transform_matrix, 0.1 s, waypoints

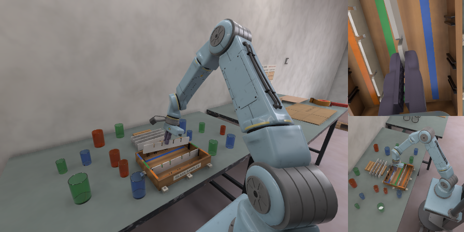R 543 -29 104, -1 34 -94, 100 2 -1, 3. Base. Camera -4 315 476, 76 -54 -35, -58 -82 1
matrix: -0.011 1.000 -0.014 0.543 0.941 0.015 0.338 -0.029 0.339 -0.009 -0.941 0.104; gripper: 0.003
base: 0.000 0.000 0.000

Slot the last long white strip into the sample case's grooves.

matrix: -0.006 1.000 -0.005 0.542 0.971 0.007 0.241 -0.027 0.241 -0.003 -0.971 0.094; gripper: 0.000
